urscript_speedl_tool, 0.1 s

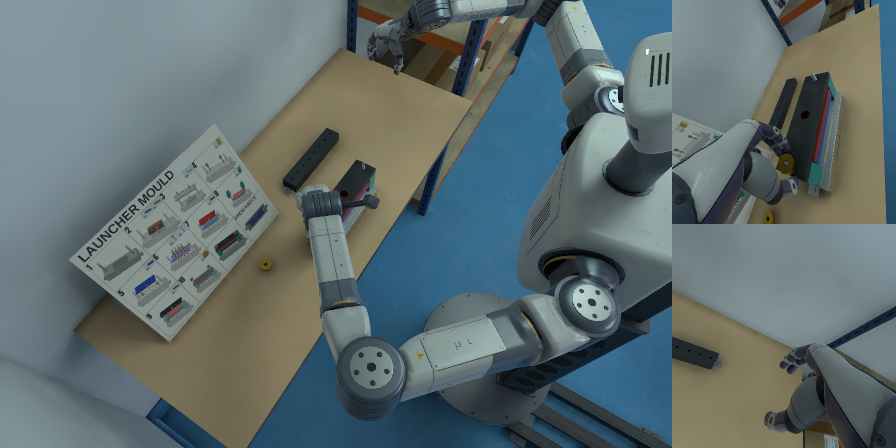R 128 803 974, 0 100 0, -69 0 73, 67, tips 15 6 124, 24 88 125, 7 88 125, -10 40 66, -21 39 60. L -33 906 556, 0 100 -1, 20 -1 -98, 38, tips 15 -20 124, 24 -73 125, 6 -73 125, -10 -40 66, -21 -40 59. Base. Camera 1045, 0 86 51, 100 0 0

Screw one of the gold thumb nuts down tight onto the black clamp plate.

speedl(in_tool([0.000, 0.000, 0.000, 0.00, 0.00, 0.00]), a=5) # right
rq_move(78) # right
set_thumb([0.000, 0.000, 0.000]) # right
set_index([0.000, 0.000, 0.000]) # right
set_middle([0.000, 0.000, 0.000]) # right
set_ring([0.000, 0.000, 0.000]) # right
set_little([0.000, 0.000, 0.000]) # right
speedl(in_tool([0.002, -0.002, 0.004, 0.01, 0.02, -1.49]), a=5) # left
rq_move(154) # left
set_thumb([0.000, 0.000, 0.000]) # left
set_index([0.000, 0.000, 0.000]) # left
set_middle([0.000, 0.000, 0.000]) # left
set_ring([0.000, 0.000, 0.000]) # left
set_little([0.005, 0.010, 0.005]) # left
set_base([0.000, 0.000, 0.00])
